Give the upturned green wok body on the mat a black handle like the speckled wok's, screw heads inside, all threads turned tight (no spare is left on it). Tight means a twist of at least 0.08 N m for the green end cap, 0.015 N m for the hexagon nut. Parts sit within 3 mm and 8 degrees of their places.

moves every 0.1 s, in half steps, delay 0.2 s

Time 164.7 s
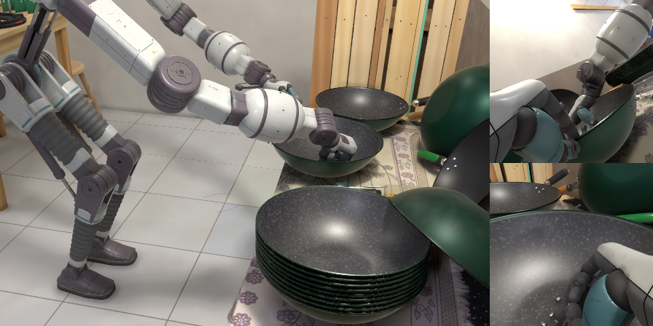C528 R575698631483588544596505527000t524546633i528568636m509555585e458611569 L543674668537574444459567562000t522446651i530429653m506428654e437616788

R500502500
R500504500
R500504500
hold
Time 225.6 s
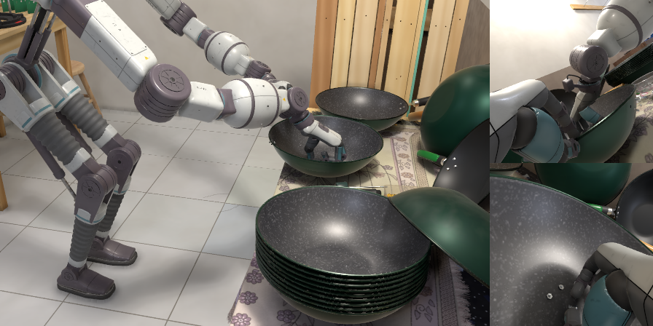C528 R569698625502600508597500477007t524538633i526577635m509554593e449616560 L543674668537574444459567562000t523445651i530428653m506427654e437616788

R496502491538512495500
R496502491538512495500e464518475
R496502493529510494500e472512481
Re484508491
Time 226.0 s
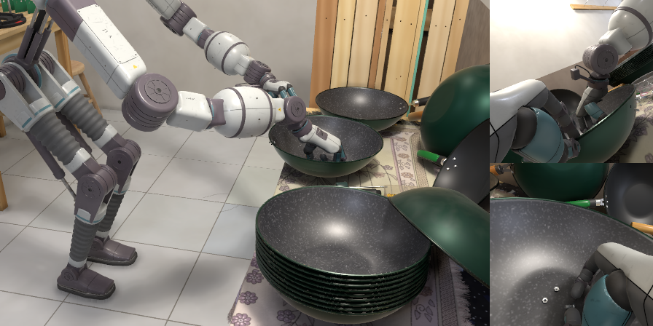C528 R568698624509592537594504467007t524538633i526577635m509554593e442620554 L543674668537574444459567562000t523445651i530428653m506427654e437616788

R500500500504502499500
hold
hold
R502502498500490500500
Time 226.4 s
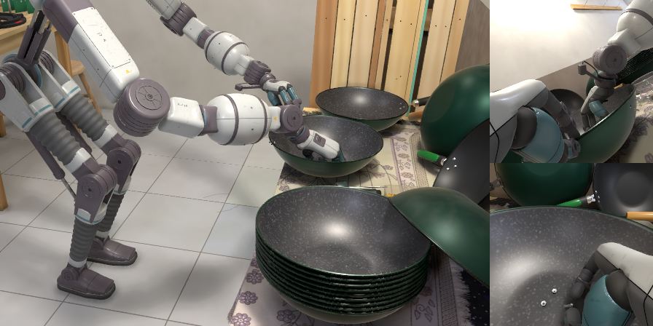C528 R568698623511590543594505465007t524538633i526577635m509554593e440621553 L543674668537574444459567562000t523445651i530428653m506427654e437616788

R502504500500480500500
R504502499500476498500
R504502499500478498500
hold
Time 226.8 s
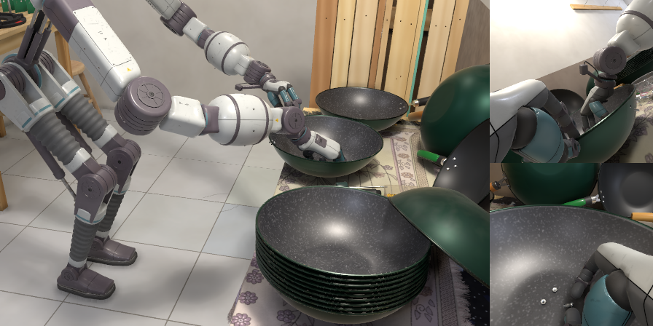C528 R568698624507590543597504474007t524538633i526578635m509554593e442618551 L543674668537574444459567562000t523445651i530428653m506427654e437616788

R502498500500496500500
R500500500
hold
hold
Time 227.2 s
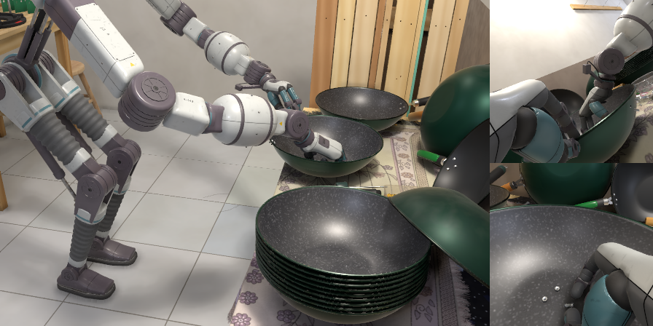C528 R568698624505590544598504482007t524538633i526578635m509554593e444616551 L543674668537574444459567562000t523445651i530428653m506427654e437616788

hold
R500502500
hold
R500502500
R500502500
R500504498
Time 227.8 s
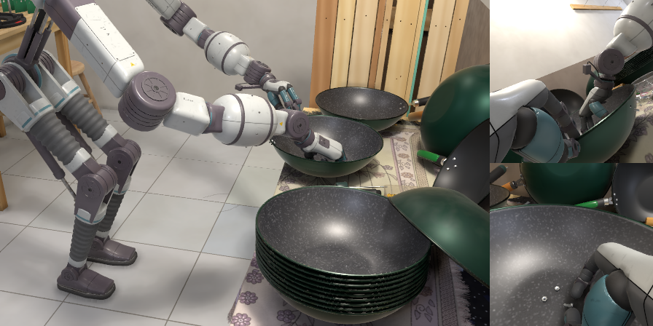C528 R568699624505590544598504482007t524538633i526578635m509554593e444616551 L543674668537574444459567562000t523445651i530428653m506427654e437616788

hold
R500502500
hold
R498504500t500501501
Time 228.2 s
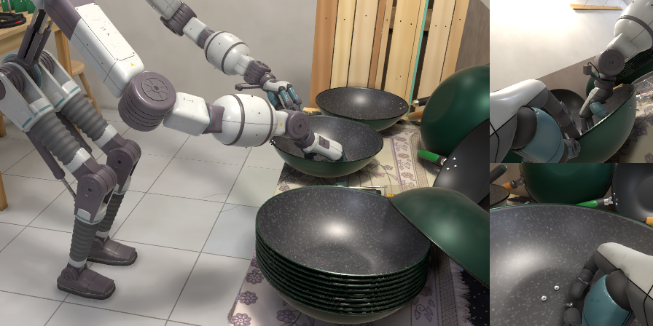C528 R568699623505590544598504482007t524538633i526577635m509554593e444616551 L543674668537574444459567562000t523445651i530428653m506427654e437616788

Ri500501501
R500500500
Rt500500501
hold
hold
Rt500499500
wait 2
R500500502
hold
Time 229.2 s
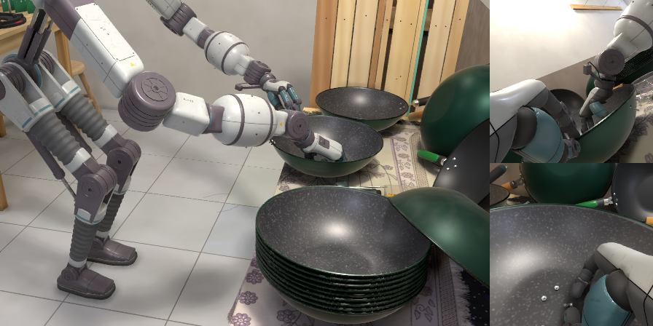C528 R568699623505590543598504482007t524539633i526578636m509554593e444616551 L543674668537574444459567562000t523445651i530428653m506427654e437616788

R498500502
hold
R500502500i499500500
hold
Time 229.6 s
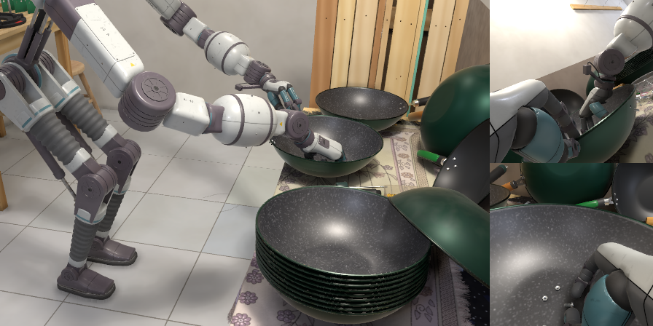C528 R568699624505590544598504482007t524539633i526578636m509554593e443616551 L543674668537574444459567562000t523445651i530428653m506427654e437616788

hold
Rt500502500i500498500
Rt500505500i501495500
hold
Rt500504500i501495500
Rt500503500i501495500
Ri500495500
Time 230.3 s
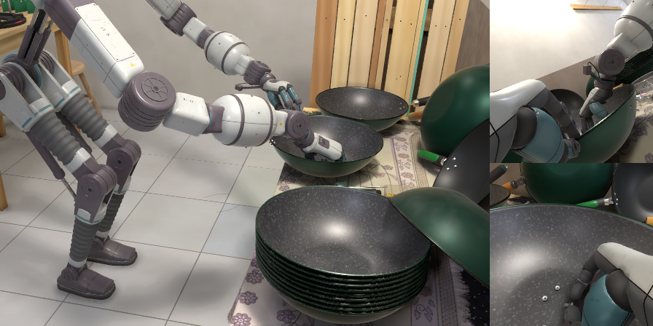C528 R568699624505590543598504482000t524543633i527573635m509554593e443616551 L543674668537574444459567562000t523445651i530428653m506427654e437616788

Rt499503500i500495500
Rt500503500i500498500
Rt500499500
Rt500501499i500498499m500500498
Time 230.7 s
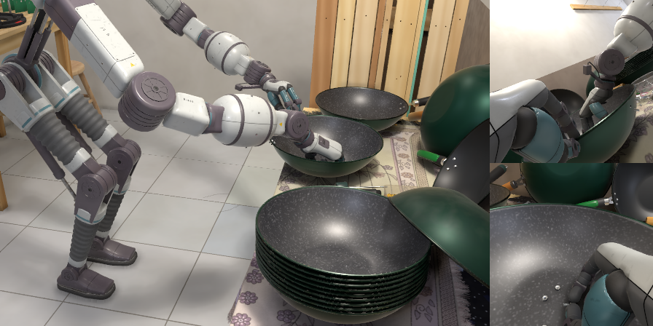C528 R568699624505590544598504482000t524545633i527568636m509554593e443616551 L543674668537574444459567562000t523445651i530428653m506427654e437616788

Rm500500496
Rt500502499i501497499
Rm500500496
Rm500500496
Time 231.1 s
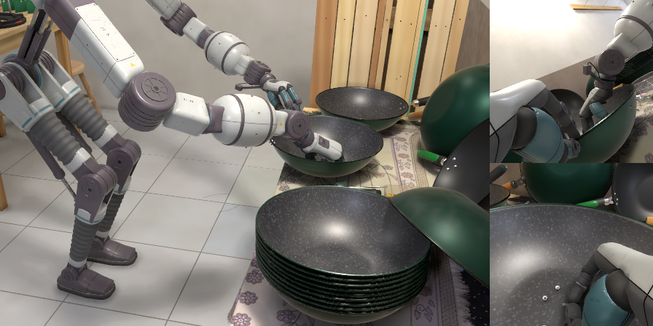C528 R568699624505590544598504482000t524545633i527568636m509554590e444616551 L543674668537574444459567562000t523445651i530428653m506427654e437616788

Ri500498499
R500498500
R500494500
R500490500
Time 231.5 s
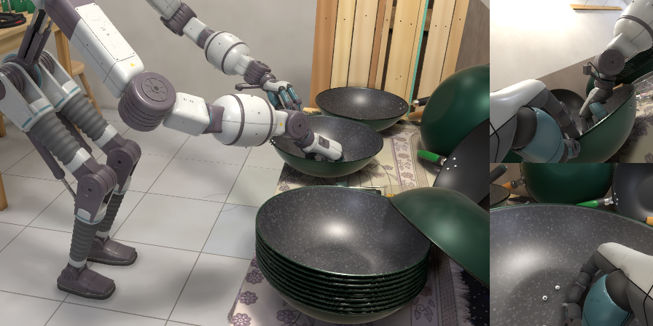C528 R568699624505590544598504482000t524545633i528568636m509555586e444616551 L543674668537574444459567562000t523445651i530428653m506427654e437616788

R500488500
R500492500
hold
hold
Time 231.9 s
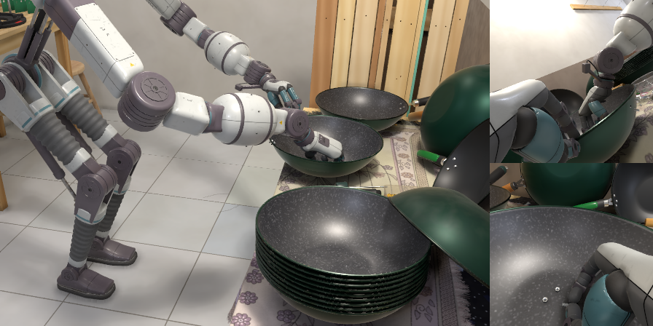C528 R568697624505590543598504482000t524545633i528568636m509554586e443616550 L543674668537574444459567562000t523445651i530428653m506427654e437616788

R493482504498490502500
R485468507495478505500
R479466508491472508500 L500500500
R473480509490468510500
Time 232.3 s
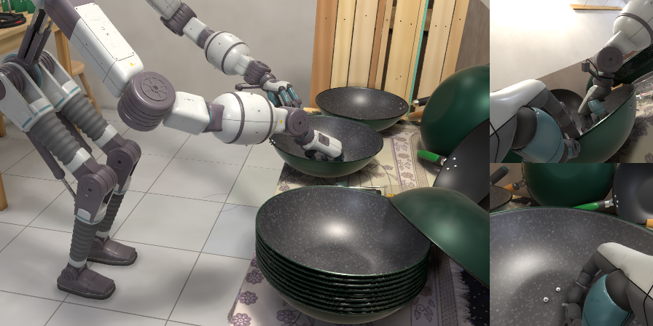C528 R567694624502590543599504487000t524545633i527568636m509554586e445612548 L543674668537574444459567562000t523446651i530428653m506427654e437616788

R474482511492466510500
R476484511492466510500
R476482511490466510500e528464496
R472484514490464510500e527466501
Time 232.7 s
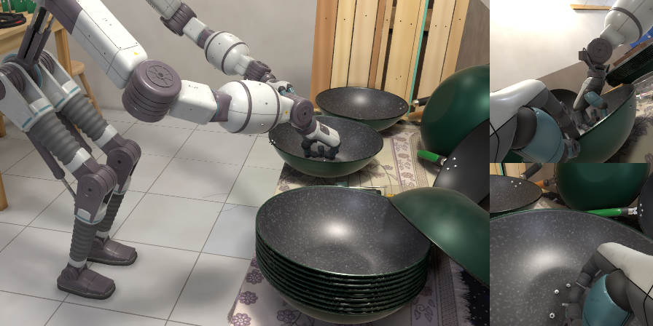C528 R561690626487593535599510510000t524545633i528568636m509554586e450605545 L543674668537574444459567562000t523445651i530428653m506427654e437616788

R474482513492464510500
R474484513492466510500
R472484512490466510500
R472484512490466510500
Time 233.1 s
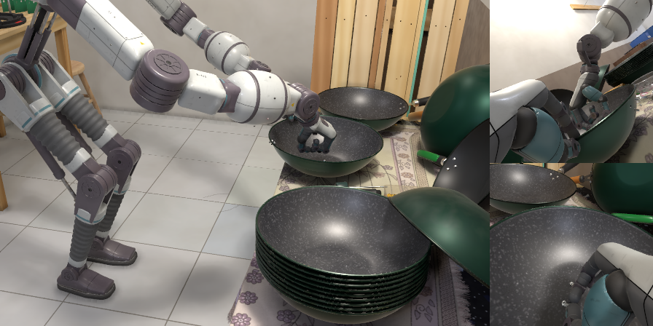C528 R554686629472594522591519537000t524545633i527568636m509554586e455599546 L543674668537574444459567562000t523445651i530428653m506427654e437616788

R474484513490466510500
R473484516490466510500
R475482515490466510500
R472484512490468510500e525478522
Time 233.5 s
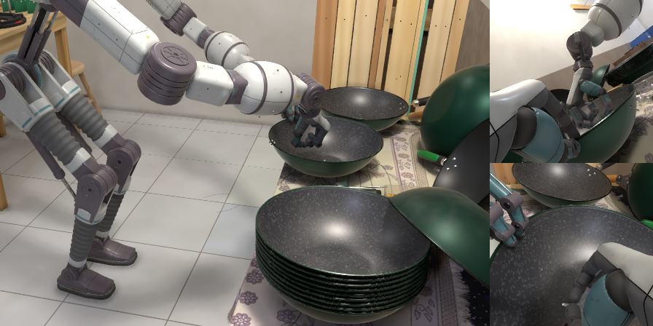C528 R548683631463593508580527554000t524545633i528568636m509554586e459596549 L543674668537574444459567562000t523445651i530428653m506427654e437616788

R472486514490468510500e525478522
R474484513490466510500e523480524
R470486514490466510500e524484526
R471484516492468510500
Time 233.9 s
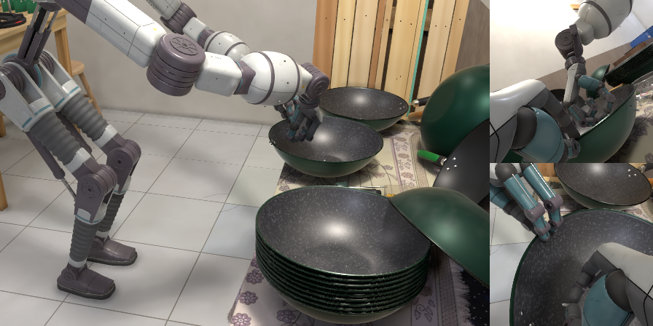C528 R542679633457590492562536570000t524545633i528568636m509554586e464591553 L543674668537574444459567562000t523445651i530428653m506427654e437616788

R464492515491470508500
R460498514491474508500
R473500509495486505500
hold
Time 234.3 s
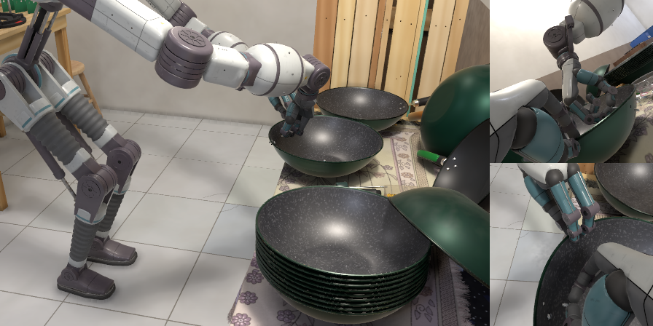C528 R534677635456586475542544580000t524545633i528568636m509554586e467589557 L543674668537574444459567562000t523445651i530428653m506427654e437616788

R500500498
hold
hold
R498500500 Lt502483493
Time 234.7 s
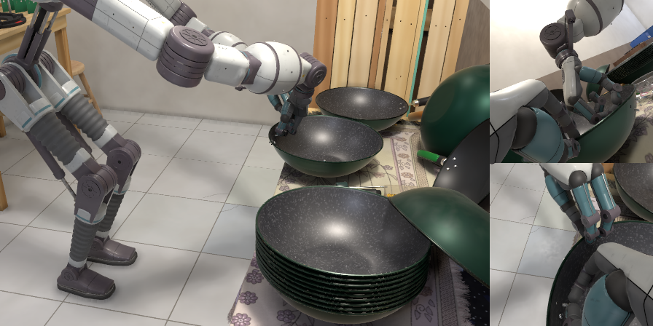C528 R532677636456585473538546581000t524545633i528568636m509554586e467589557 L543674668537574444459567562000t523445651i530428653m506427654e437616788

R495500503
R493500504
R490500502
R492500502
R492502502
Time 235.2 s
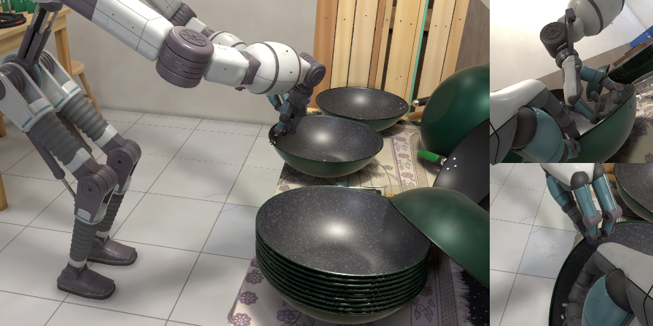C528 R531677637456585473538545580000t524545633i528568636m509554586e467590556 L543674668537574444459567562000t523445651i530428653m506427654e437616788

hold
R498502500
R498502502
hold
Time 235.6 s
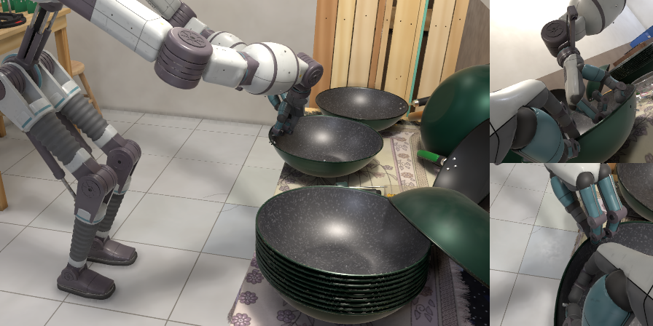C528 R530677637456585473538545580000t524545633i528568636m509554586e466590556 L543674668537574444459567562000t523445651i530428653m506427654e437616788

R498502500
hold
R498504500
hold
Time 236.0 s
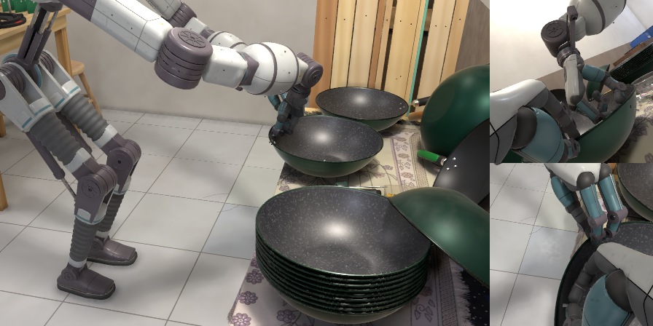C528 R530677637456585473538545580000t524545633i528568636m509554586e466590556 L543674668537574444459567562000t523445651i530428653m506427654e437616788

R498504500
hold
R500502500
R500502500
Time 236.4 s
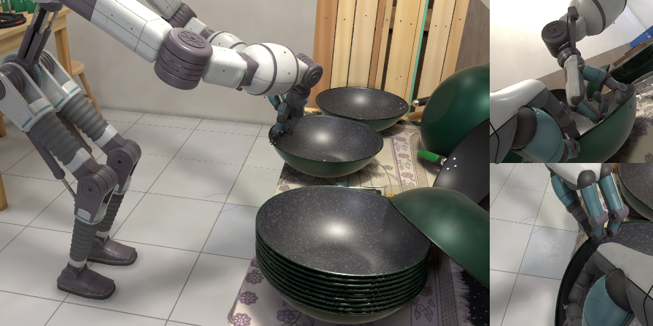C528 R529678637456585473538546580000t524545633i527568636m509554586e466590556 L543674668537574444459567562000t523445651i530428653m506427654e437616788

hold
R498502500
R498500500
R496500499
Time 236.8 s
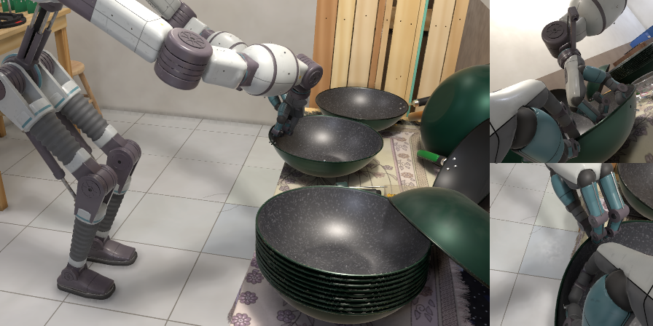C528 R529678637456585473538545580000t524545633i527568636m509554586e466591556 L543674668537574444459567562000t523445651i530428653m506427654e437616788

hold
hold
R496500501
hold
